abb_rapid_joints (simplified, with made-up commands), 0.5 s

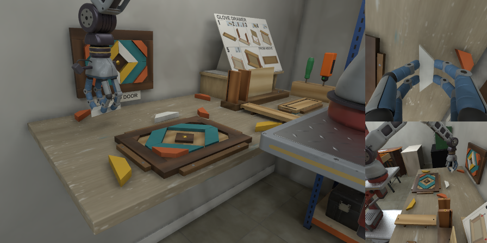R joints -21 57 78 0 45 3, 869 239 63, 1 1 -100, 95 30 1, 25, tips 19 -19 147, 18 22 147, -18 20 147, -18 -21 146. Torso joints 493. Camera 158 526 287, 71 -62 -34, -64 -76 4
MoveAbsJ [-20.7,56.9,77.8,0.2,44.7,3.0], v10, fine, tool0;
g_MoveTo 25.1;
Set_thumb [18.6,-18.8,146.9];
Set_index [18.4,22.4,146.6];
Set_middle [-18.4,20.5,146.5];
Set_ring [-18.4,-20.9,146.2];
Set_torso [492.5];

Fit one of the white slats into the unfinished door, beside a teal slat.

MoveAbsJ [-18.6,48.4,97.0,0.2,34.6,-38.1], v200, fine, tool0;
g_MoveTo 10.7;
Set_thumb [18.5,-7.0,143.1];
Set_index [18.4,6.3,141.7];
Set_middle [-18.4,5.2,141.1];
Set_ring [-18.4,-6.3,141.5];
